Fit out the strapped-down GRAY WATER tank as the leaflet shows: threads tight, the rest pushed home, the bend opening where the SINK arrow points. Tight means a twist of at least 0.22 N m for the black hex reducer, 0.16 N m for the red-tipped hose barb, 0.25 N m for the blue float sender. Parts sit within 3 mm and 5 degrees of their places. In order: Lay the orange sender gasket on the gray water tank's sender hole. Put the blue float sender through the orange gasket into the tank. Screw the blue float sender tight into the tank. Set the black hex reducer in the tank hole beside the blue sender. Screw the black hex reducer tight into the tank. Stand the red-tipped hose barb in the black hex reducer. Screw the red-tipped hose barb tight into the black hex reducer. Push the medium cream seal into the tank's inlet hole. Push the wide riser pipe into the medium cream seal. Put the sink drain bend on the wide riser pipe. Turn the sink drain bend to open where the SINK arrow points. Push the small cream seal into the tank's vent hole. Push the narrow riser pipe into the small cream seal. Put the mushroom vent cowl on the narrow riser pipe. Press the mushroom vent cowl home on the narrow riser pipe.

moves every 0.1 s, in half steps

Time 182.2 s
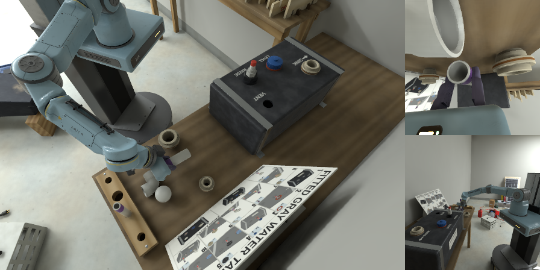C560 R472673329549582529444504583031e385609364

R557412500477476486500
R568416507473474484500
R575416511468470481500e526474496
R580422517466468481500e532484495
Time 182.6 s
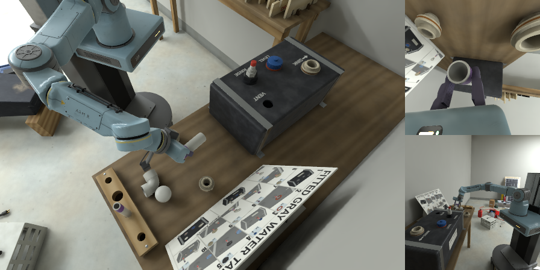C560 R488652331554581522429530564031e390600363

R581430521466470481500
R584430526462468482500
R582436530461466484500
R585436534458466483500
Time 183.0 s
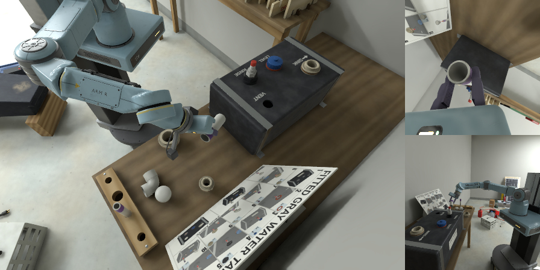C560 R506637337560579514422554532031e398595362

R588440540457466483500e546486498
R585444544457466485500e547488500
R585448548455464487500e549480504
R584450552453466488500e554476505
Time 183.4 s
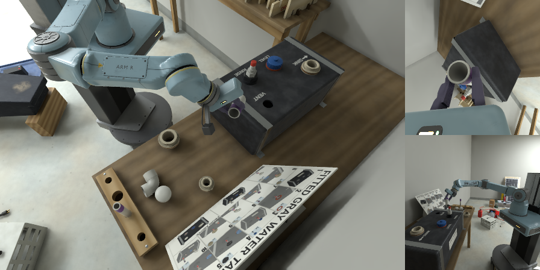C560 R525625348566575505426567490031e409591362

R582452555452468490500e556478507
R581458559452468492500
R582462565452468492500
R581466569450468492500e566476515
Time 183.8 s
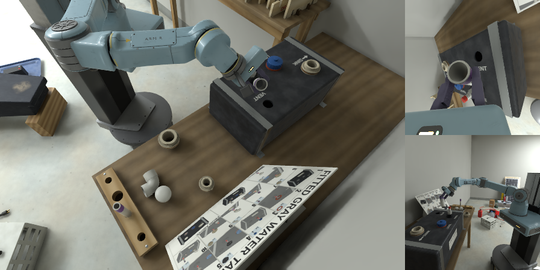C560 R543616361572570495438560449031e422585364

R577468570450470494500e570478518
R575474572453472498500e571478522
R574476577455474498500e571476526
R574482579455476498500e572478530
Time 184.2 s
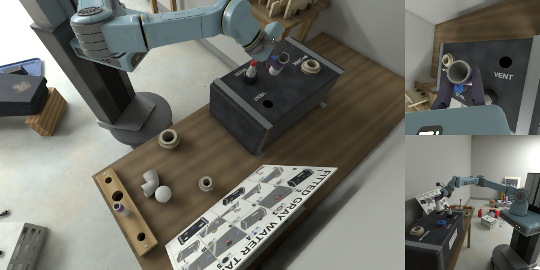C560 R559611378575564486454537420031e437580369

R570484579457478499500e577480535
R569490583460480501500e578484539
R568494586460480503500e579484545
R561500581466484502500e575490546
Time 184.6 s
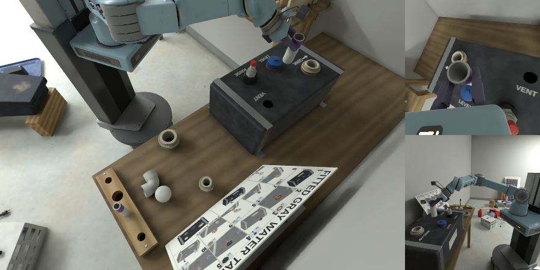C560 R574609396578559479467510406031e454576378

R558504575472486501500e569498545
R544508555484492501500e553502536
R526508532e532506521
R511506514
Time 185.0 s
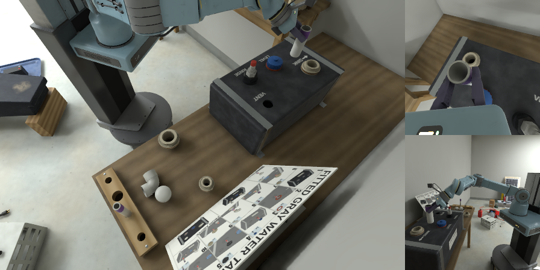C560 R582611407579557477472500404031e466577385

R505504507
R502502502
hold
R500500502
hold
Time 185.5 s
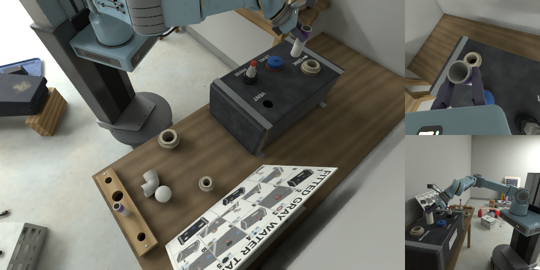C560 R583611407579557477472500404031e467577386

hold
hold
R519502493
R540506485498500500500
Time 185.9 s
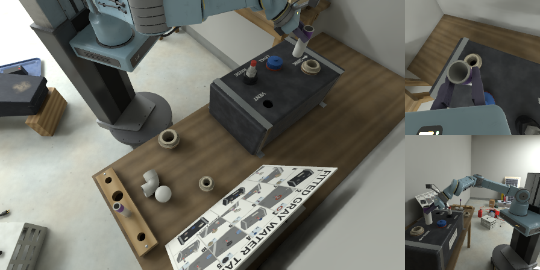C560 R586611406579557477472500404031e468577387

R550508483
R552506481e535526524
R548506482e535528524
R540510485
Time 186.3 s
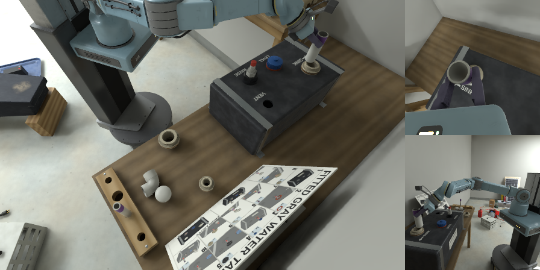C560 R596613403579557476472500404031e476582392

R525510492498500498500
R511514496
R502516500
R500520500
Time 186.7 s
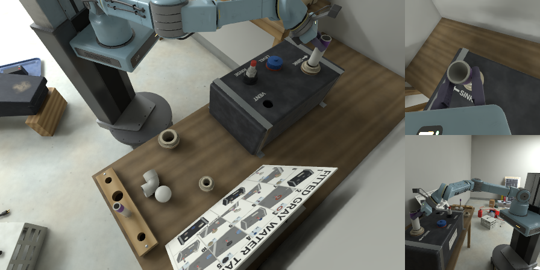C560 R599616402579556476472499404031e479585394

R500530500
R500538500
R498544502
R498544502e503532495
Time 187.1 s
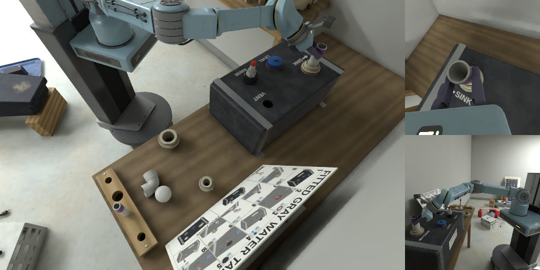C560 R599624402579556475471499404031e479589394

R500542502502498502500
R500536502503498506500
R500542502
R500554502502498510500
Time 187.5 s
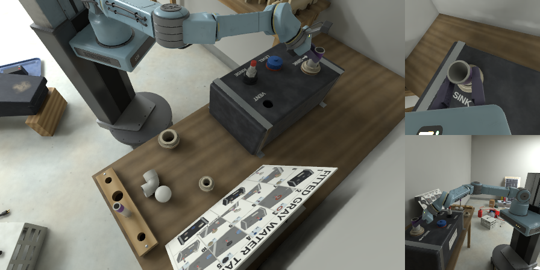C560 R599626401580555476471500404031e479592393

R500556502
hold
R500554502
hold
R500552502
R500540500499498508500
R500526498499500506513
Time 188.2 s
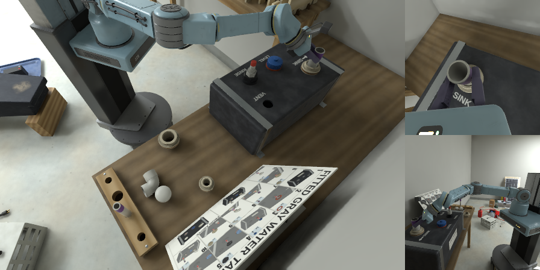C560 R599627401580555477472501404031e479592393

R500524498
R502518500501498504500
hold
R498494498500500500500
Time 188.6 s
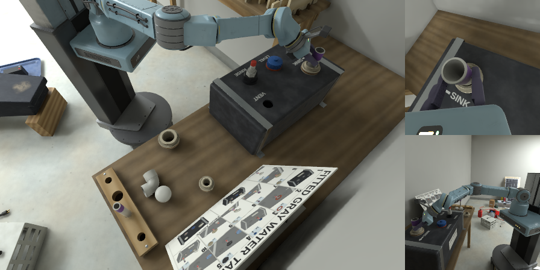C560 R599629401579557477472500404044e479593393

R499488496
R497478492497500496500
R497482494e493498493
hold
